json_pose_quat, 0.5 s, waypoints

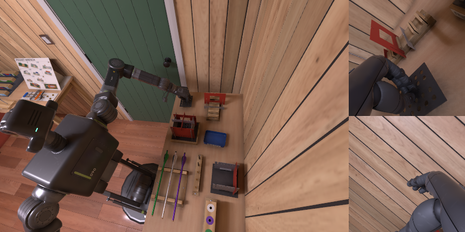R 408 -193 452, 17 98 11, 96 -19 19, 96, tips 15 -12 123, 21 106 124, 4 106 125, -13 107 122, -28 104 102. L 266 627 50, 7 22 -97, -99 -12 -10, 0, tips 15 -39 124, 23 -52 125, 6 -52 125, -10 -41 59, -21 -40 53. Base. Camera 590 -54 981, -32 47 -82, 93 33 -17
{"right": {"position": [0.408, -0.193, 0.452], "rotation": [0.422, -0.465, -0.479, -0.613], "gripper": 0.096, "thumb": [0.015, -0.012, 0.123], "index": [0.021, 0.106, 0.124], "middle": [0.004, 0.106, 0.125], "ring": [-0.013, 0.107, 0.122], "little": [-0.028, 0.104, 0.102]}, "left": {"position": [0.266, 0.627, 0.050], "rotation": [0.107, -0.745, 0.656, 0.046], "gripper": 0.000, "thumb": [0.015, -0.039, 0.124], "index": [0.023, -0.052, 0.125], "middle": [0.006, -0.052, 0.125], "ring": [-0.010, -0.041, 0.059], "little": [-0.021, -0.040, 0.053]}, "base": [0.000, 0.000, 0.000]}

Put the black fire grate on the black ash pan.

{"right": {"position": [0.408, -0.193, 0.453], "rotation": [0.423, -0.466, -0.478, -0.613]}, "left": {"position": [0.266, 0.627, 0.066], "rotation": [0.108, -0.745, 0.656, 0.047], "thumb": [0.015, -0.051, 0.119], "index": [0.022, -0.045, 0.122], "middle": [0.005, -0.046, 0.122], "ring": [-0.011, -0.042, 0.056], "little": [-0.021, -0.041, 0.052]}}
